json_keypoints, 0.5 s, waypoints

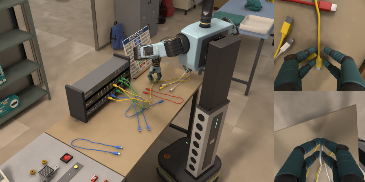R 324 -239 57, 0 0 -100, -100 -3 0, 0, tips 19 -3 131, 19 8 132, -19 5 131, -19 -4 131. L 425 39 24, 1 7 -100, 84 54 4, 19, tips 19 18 131, 19 -17 131, -19 -17 131, -19 17 131. Base. Camera -889 1259 1219, 63 -50 -59, -62 -78 0
{"right": {"points": [323.6, -239.6, 177.4, 333.7, -239.1, 57.4, 313.7, -239.7, 57.4], "thumb": [19.1, -3.0, 131.3], "index": [18.6, 7.7, 131.8], "middle": [-18.6, 4.5, 131.4], "ring": [-18.6, -4.4, 131.3]}, "left": {"points": [423.8, 30.4, 143.3, 441.3, 49.4, 24.5, 408.2, 28.3, 22.7], "thumb": [18.7, 18.1, 131.2], "index": [18.6, -17.4, 131.0], "middle": [-18.6, -17.2, 131.0], "ring": [-18.6, 17.4, 130.9]}, "base": [0.0, 0.0, 0.000]}

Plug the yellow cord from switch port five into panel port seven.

{"right": {"points": [323.6, -239.8, 177.2, 333.7, -239.3, 57.2, 313.7, -239.9, 57.2], "thumb": [18.7, 29.3, 106.6], "index": [18.6, -36.9, 91.5], "middle": [-18.6, -36.9, 92.7], "ring": [-18.6, 37.0, 92.6]}, "left": {"points": [423.2, 30.6, 136.3, 441.6, 49.9, 17.6, 407.0, 27.8, 15.7], "thumb": [18.7, 18.6, 131.4], "index": [18.6, -19.2, 131.7], "middle": [-18.6, -18.3, 131.5], "ring": [-18.6, 18.4, 131.4]}, "base": [0.1, 0.0, 0.000]}
